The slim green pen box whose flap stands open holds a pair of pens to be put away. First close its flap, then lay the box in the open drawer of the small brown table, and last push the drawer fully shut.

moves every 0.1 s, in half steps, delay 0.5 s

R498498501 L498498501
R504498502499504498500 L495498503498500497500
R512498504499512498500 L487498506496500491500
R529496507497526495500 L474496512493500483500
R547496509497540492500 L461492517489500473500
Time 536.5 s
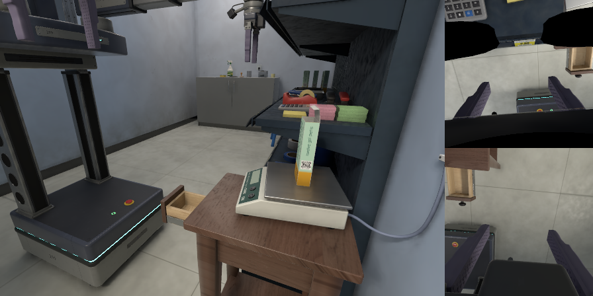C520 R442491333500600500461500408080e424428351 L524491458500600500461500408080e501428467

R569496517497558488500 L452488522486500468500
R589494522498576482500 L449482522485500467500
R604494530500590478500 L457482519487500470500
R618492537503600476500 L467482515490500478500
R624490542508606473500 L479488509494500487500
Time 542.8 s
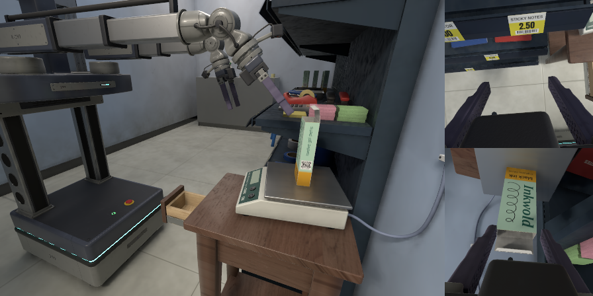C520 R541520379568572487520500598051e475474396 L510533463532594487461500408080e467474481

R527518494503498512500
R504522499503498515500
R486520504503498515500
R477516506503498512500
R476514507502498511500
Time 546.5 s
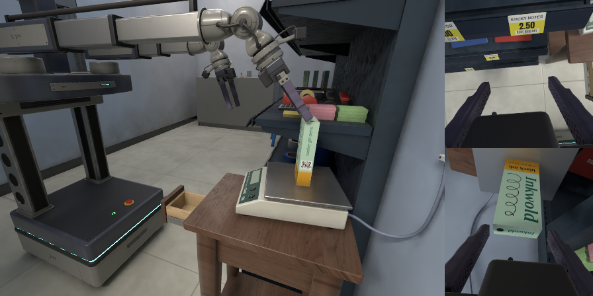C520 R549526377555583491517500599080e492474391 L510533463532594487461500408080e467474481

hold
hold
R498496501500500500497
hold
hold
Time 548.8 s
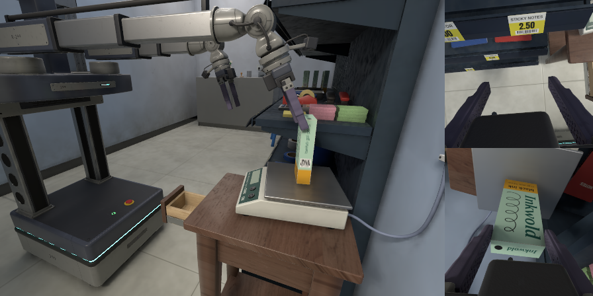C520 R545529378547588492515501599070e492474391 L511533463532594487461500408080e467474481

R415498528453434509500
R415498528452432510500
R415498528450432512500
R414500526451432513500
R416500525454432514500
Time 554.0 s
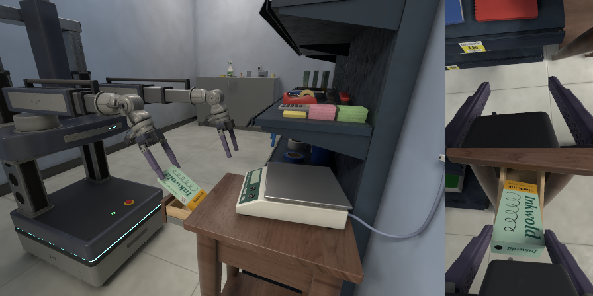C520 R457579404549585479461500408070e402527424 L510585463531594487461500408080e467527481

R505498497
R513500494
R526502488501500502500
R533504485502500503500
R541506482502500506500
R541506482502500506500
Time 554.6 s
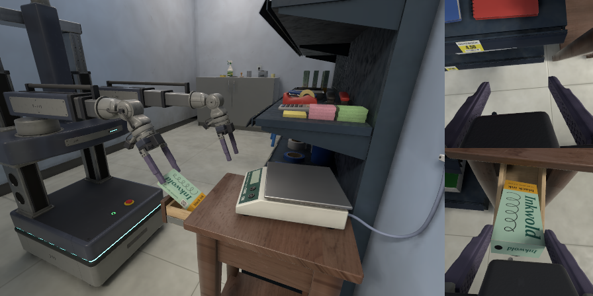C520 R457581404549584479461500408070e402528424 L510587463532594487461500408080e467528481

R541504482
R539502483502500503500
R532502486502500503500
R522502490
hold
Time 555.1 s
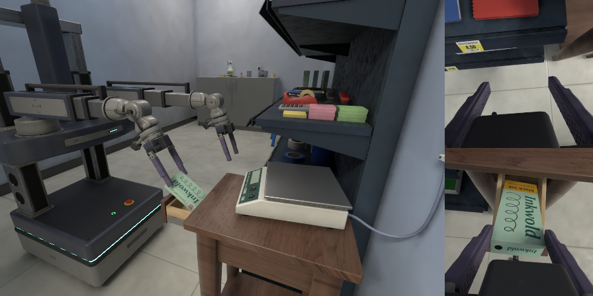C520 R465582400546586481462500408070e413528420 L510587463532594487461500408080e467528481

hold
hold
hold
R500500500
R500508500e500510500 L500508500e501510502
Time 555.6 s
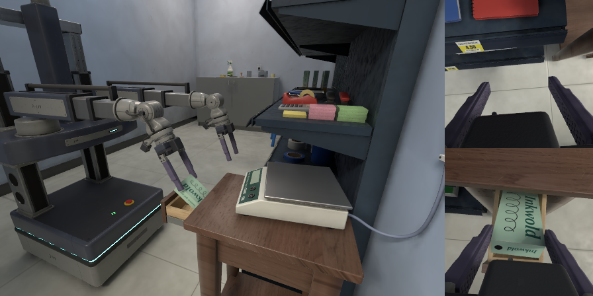C520 R472583397544588482462500408070e421528416 L510587463532594487461500408080e467528481

R500526500e500528500 L500526500e501528502
R500544500e503544501 L500544500e503544501
R500554500e506550498 L500554500e503550501
R500554500e506550498 L500554500e503550501
R500548500e500550500 L500546500e498550501
R500532500e500534500 L498532501e497534502
R500514500500500500500
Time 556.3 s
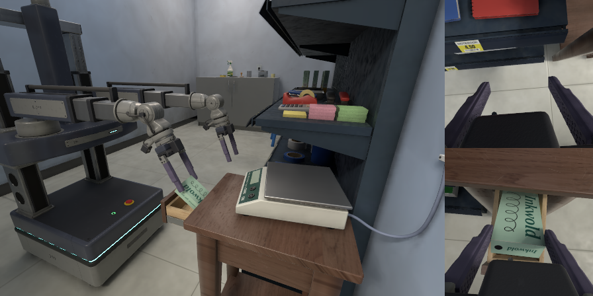C520 R472586397544588482462500408070e421532417 L510590463532594487461500408080e467532481

hold
L500496500
R498498501500500500497
hold
hold
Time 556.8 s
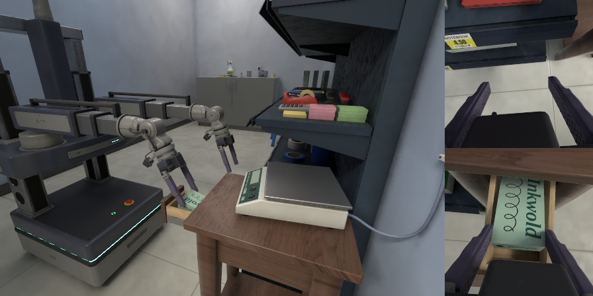C520 R472597397545588482462500408070e421542417 L510601464532594487461500408080e467542482

R500498500
hold
hold
R500498500500500500511
hold
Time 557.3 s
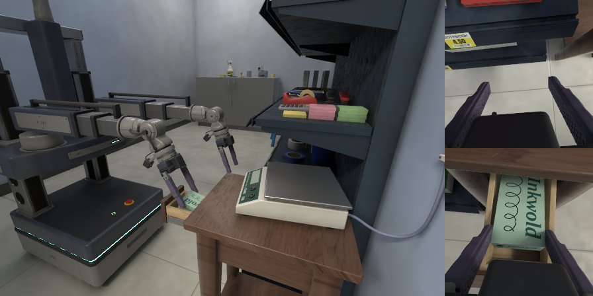C520 R472597397544588482462500408069e421542417 L510601464532594487461500408080e467542481

hold
hold
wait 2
R498496501499500498500
R496490501497502492500
R492480503493504486460
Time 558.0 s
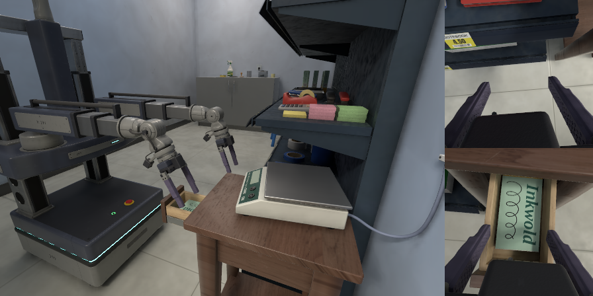C520 R472597397544588482462500408080e421542417 L510601464532594487461500408080e467542481

R486468504490508478460
R484462506488508474460
R486466504490506478460
R493476504494504484460
R497488502497502492460
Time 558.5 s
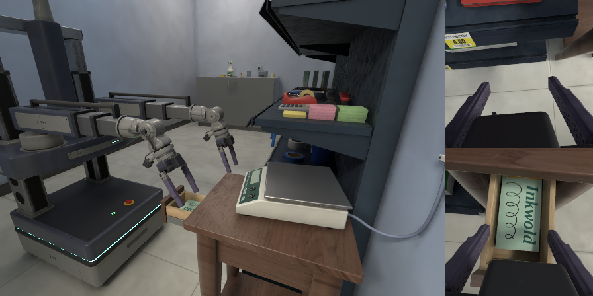C520 R472595397548585479460500408080e418542418 L510601464532594487461500408080e467542481

R498494501499500498465
R500498500
hold
hold
hold
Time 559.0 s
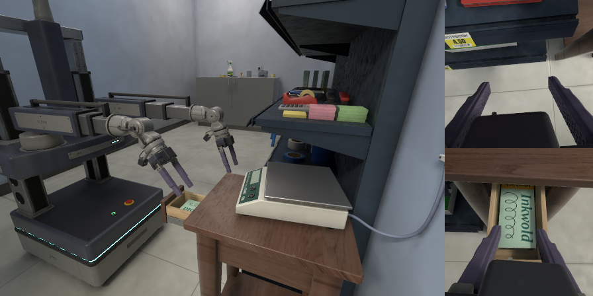C520 R469589398559576472456500410039e408542423 L510601464532594487461500408080e467542481

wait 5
R487498506500502500500
R473498511500506500500
R451498520500510500500
R434500527501514502500
R423508532503516505500
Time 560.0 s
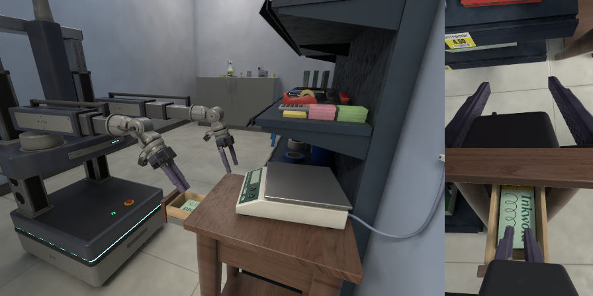C520 R469589398559576472456500410013e409542423 L510601464532594487461500408080e467542481

R422518530508514512500
R428532529513510523500
R437540528517506529500
R456540520518498534500
R470536513518488534500
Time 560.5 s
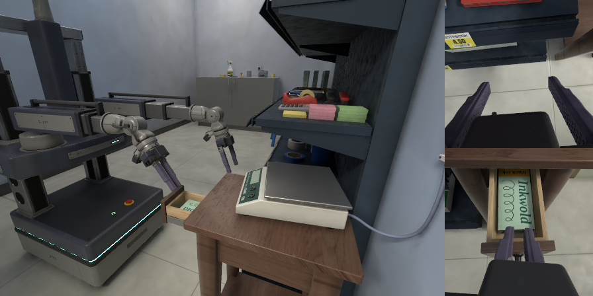C520 R457590403555577467449500414013e399542430 L510601464532594487461500408080e467542481

R486530504517480532500
R497522502515476526500
R508516497513478520500
R517508493510484515500
R528504488506492508500
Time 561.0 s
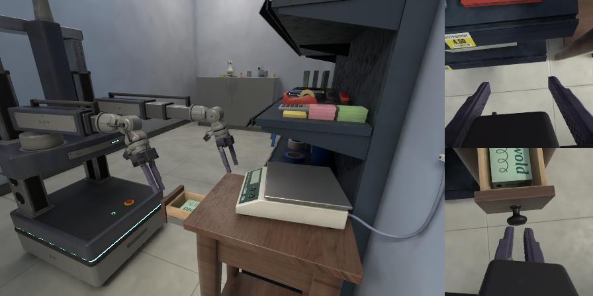C520 R444598409535591477448498415013e397542430 L510601464532594487461500408080e467542481

R539500483
R554498476
R571498470
R582498465
R587498464
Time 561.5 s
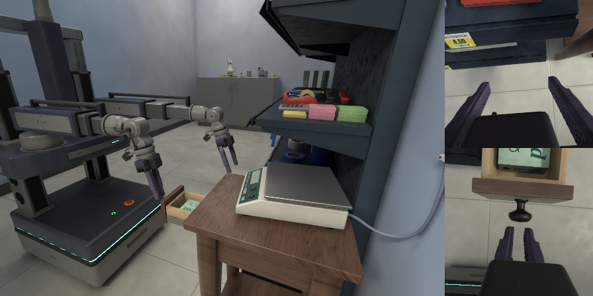C520 R446602408523597490461500408013e408542422 L510601464532594487461500408080e467542481

R587498464
R587498464
R582496465
R579496467
R566496473
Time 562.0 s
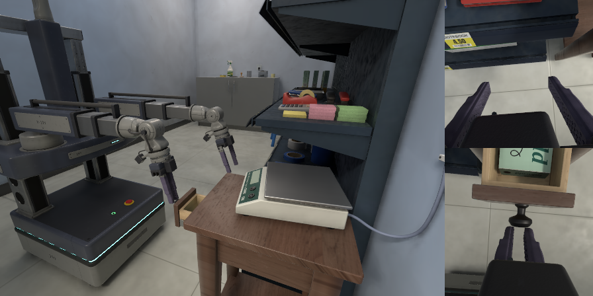C520 R462602402522597491461500408013e424542415 L510600464532594487461500408080e467542481

R552496477
R535496484
R524496489
hold
hold
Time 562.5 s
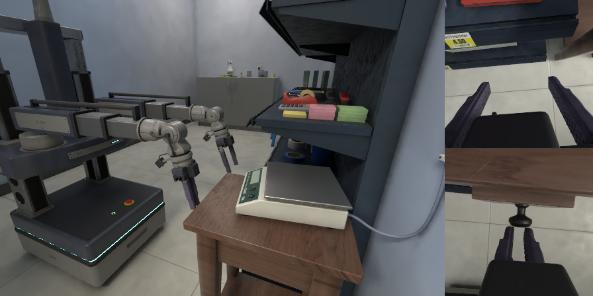C520 R480602394522597491461500408013e442542408 L510601464532594487461500408080e467542481

hold
R503496498
R508496497499500498500
R511496495
R514496493
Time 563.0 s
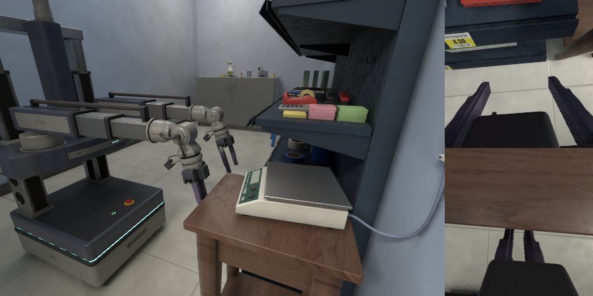C520 R485602392522597491462500408013e447542406 L510601464532594487461500408080e467542481

R514496493
R514496493
R513496494
R514496493
R514496493
R514496493
R500498500499500498500
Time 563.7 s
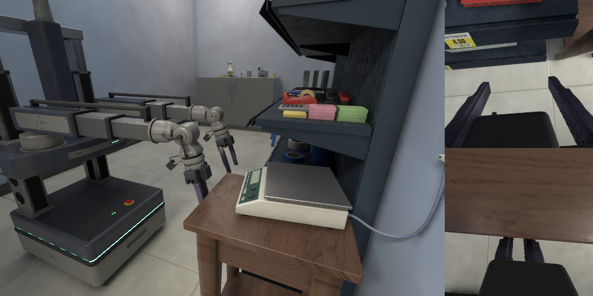C520 R487602391523597491462500408013e449542405 L510601464532594487461500408080e467542481

hold
hold
hold
hold
hold
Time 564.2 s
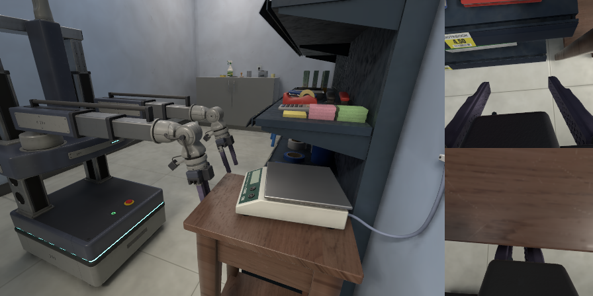C520 R488602391521597491462500408013e451542404 L510600464532594487461500408080e467542481

R492496503499500496500
R481496508499500496540
R462494515498500497540
R448496523498500497540
R436494526498500497540
R432494528499500496540
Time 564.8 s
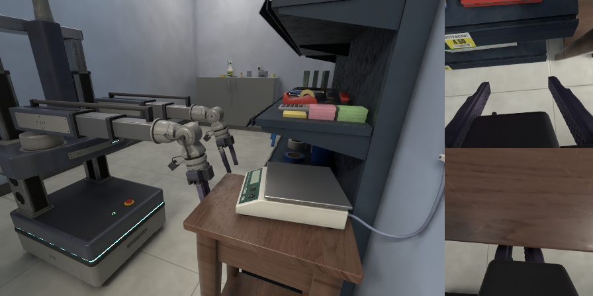C520 R488603391523597491462500408013e450542405 L510601464532594487461500408080e467542481

R432494528499500496540
R437496525498500497540
R453496519499500498534
R468496514499500498500
hold
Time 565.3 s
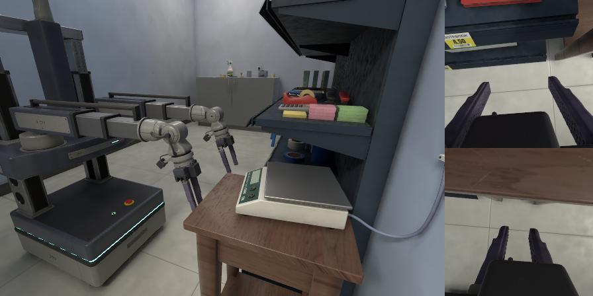C520 R475602396526596489462500408037e436542410 L510601464532594487461500408080e467542481

R494498502
hold
hold
hold
hold
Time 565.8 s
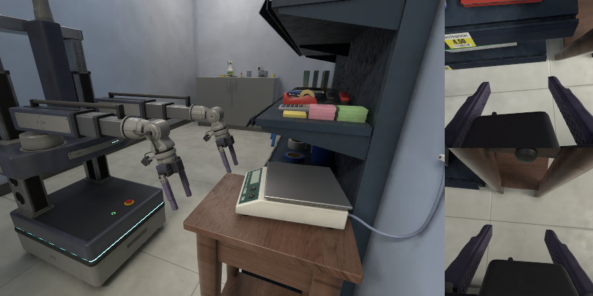C520 R465601400528595489462500408080e424542415 L510601464532594487461500408080e467542481

hold
hold
hold
hold
hold
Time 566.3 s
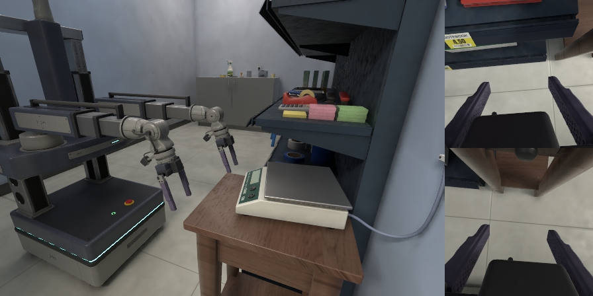C520 R465601400528595489462500408080e424542415 L510601464532594487461500408080e467542481

hold
hold
hold
hold
hold
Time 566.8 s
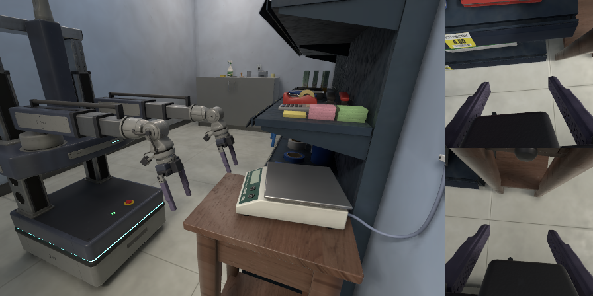C520 R465601400528595489462500408080e424542415 L510601464532594487461500408080e467542481

done
